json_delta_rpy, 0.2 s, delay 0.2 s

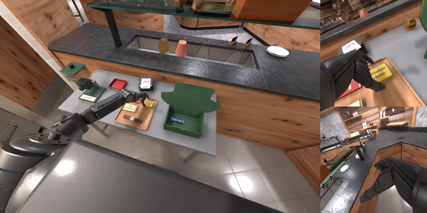R 479 -375 1445, 82 8 -57, 3 -99 -10, 81, tips 13 -10 103, 18 89 104, 3 90 105, -11 90 102, -24 88 86. L 548 262 859, 2 -36 -93, -100 -4 0, 44, tips 12 -1 105, 13 -78 106, 5 -36 62, -8 -34 55, -18 -33 50. Base. Head 17 56. Camera 121 22 1503, 53 17 -83, 30 -95 0

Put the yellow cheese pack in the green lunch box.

{"right": {"position": {"x": -0.5, "y": -0.3, "z": 0.1}}, "left": {"grip": 0.54}}
